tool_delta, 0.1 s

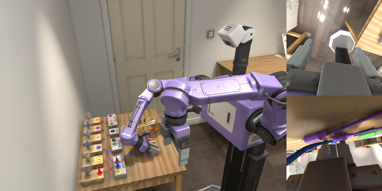R 30 863 939, 75 63 18, -23 0 97, 24. L 78 500 534, 0 100 0, -36 0 93, 94. Base. Camera 882, -3 47 88, 100 6 0

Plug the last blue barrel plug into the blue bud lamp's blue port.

R500500500500500500476 L500500500 B500500500
